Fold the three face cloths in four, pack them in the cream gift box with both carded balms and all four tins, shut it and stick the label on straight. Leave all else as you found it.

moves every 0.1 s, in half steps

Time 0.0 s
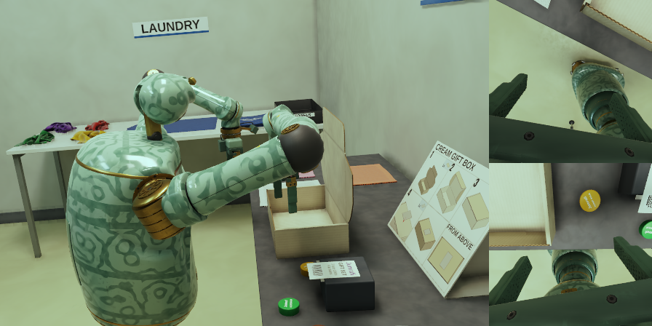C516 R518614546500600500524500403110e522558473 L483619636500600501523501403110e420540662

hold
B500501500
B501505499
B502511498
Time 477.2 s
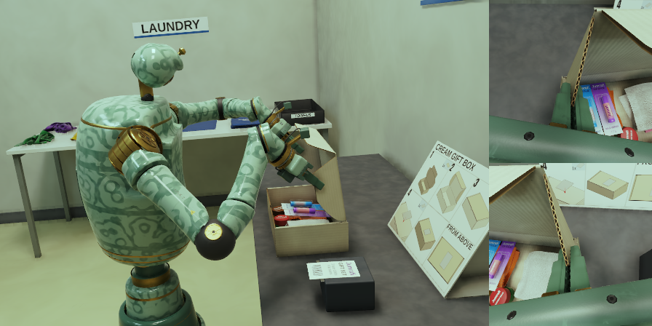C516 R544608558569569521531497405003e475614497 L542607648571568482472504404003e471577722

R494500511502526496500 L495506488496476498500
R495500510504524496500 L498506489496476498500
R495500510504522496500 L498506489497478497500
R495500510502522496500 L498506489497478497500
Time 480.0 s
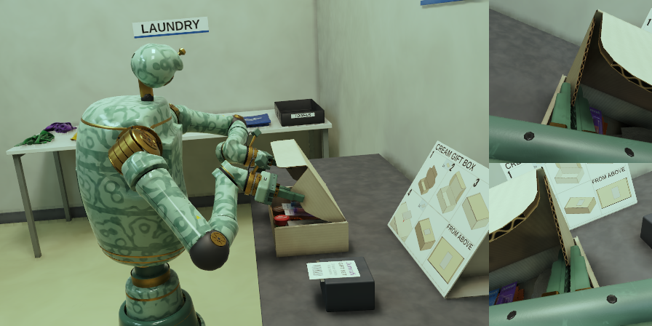C516 R533618564595531491487509401003e470622501 L531617641594531513516490402003e483593706

R492514500501502486500 L494520503500498489500
R493512498500502489500 L496518504500498492500e489530500
R496508498e497500497 L498514504502498496500
Re503498500
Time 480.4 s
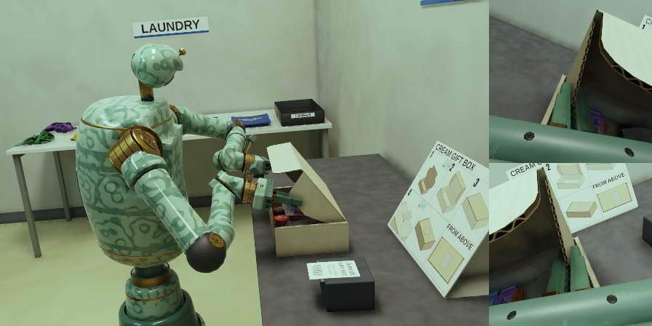C516 R531620564597524491488510401003e468622499 L530620641596524512515489402003e482598706

hold
hold
hold
R496506498500502494500 L500512506500498497500
R493512498499500490500 L498518507503498492500e489524500
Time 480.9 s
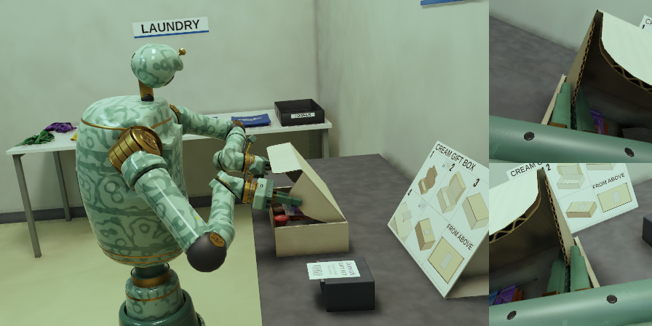C516 R531621564597523491488510401003e468622498 L530620641597523512515489402003e481598706

R492516497499500487500 L495522507505498487500e484530501
R492518497499500484500 L494524508503498486500e483530499
R492520497498500483500 L497524508503498486500e486526499
R492520497498498483500 L495524507505498487500e486526499
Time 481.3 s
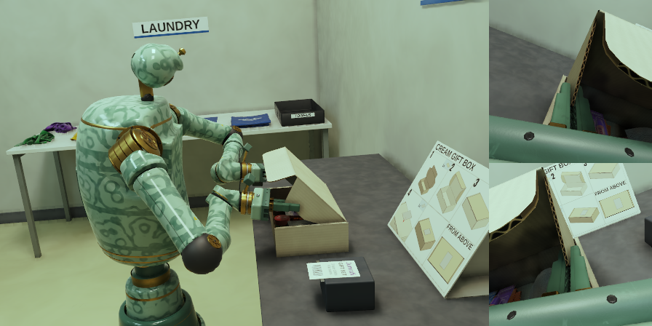C516 R529624564599511492491510401003e466621496 L528624641599511511512489401004e478603706

R494518497498498486500 L495522507505498487500e486524499
R494514497498500489500 L498520507503498489500e489520500
R497508497 L500514506e492514500
R499504499
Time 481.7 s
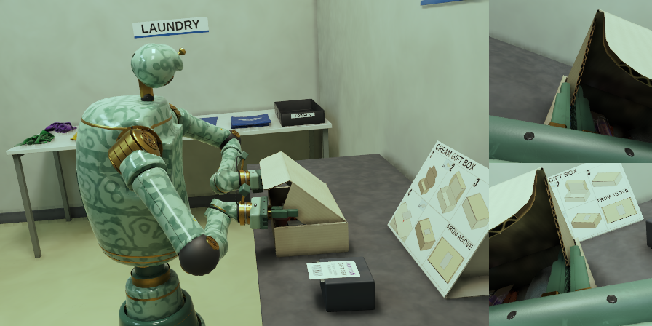C516 R528627563600502494494509401003e465621495 L527627642600502510510490401003e476607706

hold
hold
hold
L502506509503498503510
L501506513503498503520e490504509
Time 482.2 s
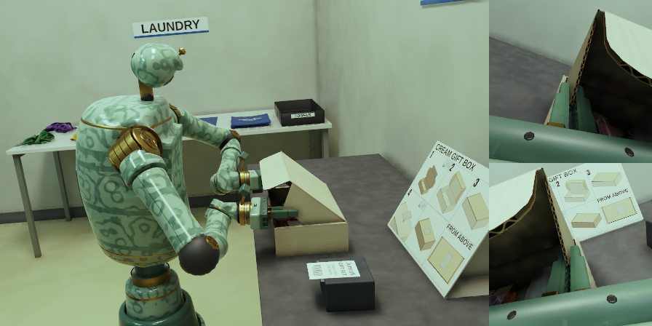C516 R528627563600502494493509401003e465621495 L527627642599502510510490401014e476607706

L501502513e487508509
L500500508e488506508
Le494502505
hold
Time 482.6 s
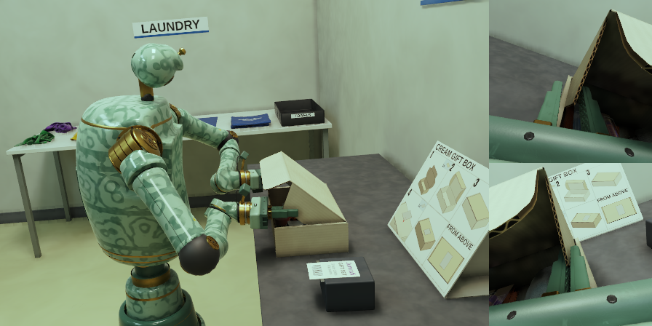C516 R528627563600502493493509401003e465621495 L527627644599503511511491401023e474608708

L500500500
hold
hold
L483498499
L466496499
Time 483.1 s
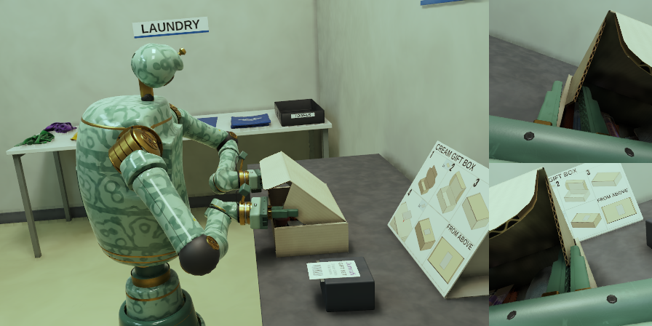C516 R528627563600502493493509401003e465621495 L525627644599503511511491401023e473608708

L458496498e473528506
L458496498501502499500e471526507
L459496500
L462496500
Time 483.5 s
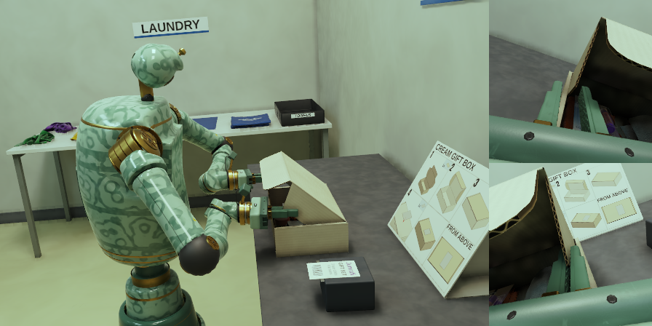C516 R528627563600502493493509401003e465622495 L516626644599503510510492401023e468613710

L476496498499500499500
hold
L500500500
hold
